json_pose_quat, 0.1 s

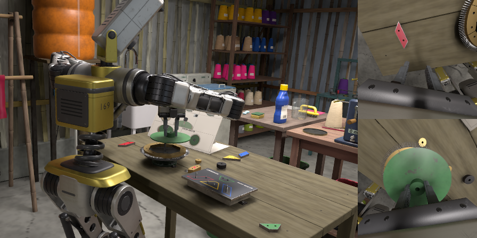R 346 -98 136, 0 0 -100, 65 -76 0, 34. L 341 180 132, 0 0 -100, -68 -73 0, 42. Base. Camera -916 -806 534, 86 46 -22, 48 -87 6
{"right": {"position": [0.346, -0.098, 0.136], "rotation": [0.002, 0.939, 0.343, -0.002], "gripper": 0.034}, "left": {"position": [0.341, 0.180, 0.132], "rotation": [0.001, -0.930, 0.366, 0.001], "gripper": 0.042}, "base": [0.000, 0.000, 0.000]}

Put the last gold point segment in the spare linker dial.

{"right": {"position": [0.338, -0.080, 0.132], "rotation": [0.000, 0.939, 0.344, -0.001], "gripper": 0.024}, "left": {"position": [0.340, 0.180, 0.132]}}
